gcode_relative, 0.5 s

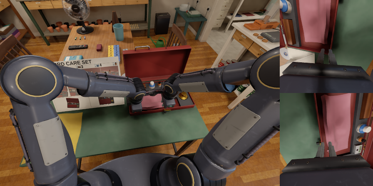R 415 -205 84, 22 0 -98, 98 -1 22, 13. L 414 -43 84, 23 1 -97, -97 0 -23, 13. Base. Head -9 52. Camera 46 -13 675, 61 -9 -78, -15 -99 0

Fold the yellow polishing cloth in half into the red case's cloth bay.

T1 G91 G1 X-17.2 Y116.0 Z14.4 A0.2 B9.8 C4.3 S41.3
T2 G91 G1 X-29.4 Y112.4 Z13.6 A-0.2 B10.4 C4.5 S41.5
